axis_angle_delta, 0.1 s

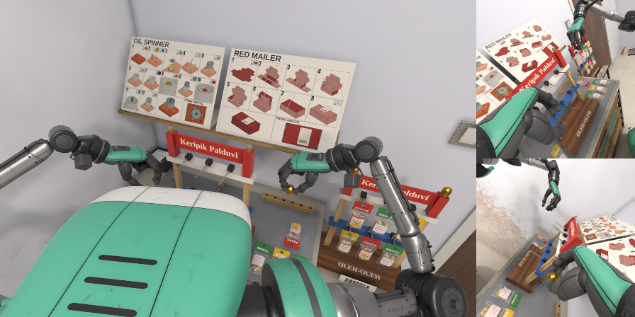R 344 -293 378, 14 18 -97, 49 84 23, 16, tips 15 32 124, 23 61 125, 6 63 125, -10 43 56, -22 42 51. L 398 96 385, -3 -24 -97, -46 87 -20, 26, tips 15 -27 124, 23 -67 126, 7 -67 126, -10 -40 66, -21 -39 59. Base. Camera -133 -67 841, 80 -12 -59, -13 -99 3

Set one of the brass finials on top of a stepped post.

right position: 1.7 2.6 4.5; rotation: -0.47 0.65 -0.60 4.1; gripper: 0.1; thumb: 0.0 1.1 -0.3; index: 0.0 -0.4 -0.1; middle: 0.0 -0.6 -0.2; ring: 0.0 0.0 0.0; little: 0.0 0.0 0.0
left position: 0.0 0.0 0.0; thumb: 0.0 0.0 0.0; index: 0.0 0.0 0.0; middle: 0.0 0.0 0.0; ring: 0.0 0.0 0.0; little: 0.0 0.0 0.0
base: 0.0 0.0 0.0
